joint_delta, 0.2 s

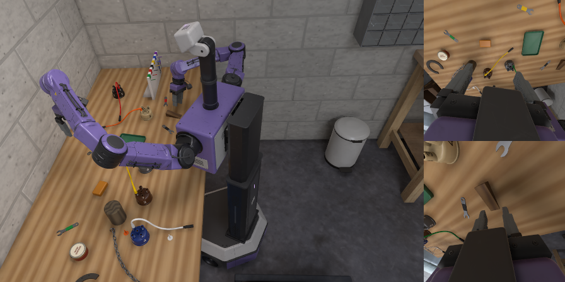R joints 105 79 72 127 -54 -86 76, 405 -239 80, 3 28 -96, -8 -96 -28, 36. L joints 152 46 51 80 -2 -137 76, 485 329 381, 0 0 -100, 0 -100 0, 94. Torso joints 676. Base. Camera -421 834 1186, 34 -59 -74, -89 -45 -6

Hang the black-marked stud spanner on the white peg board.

R488323505440586465670500 L500500500499502499500500
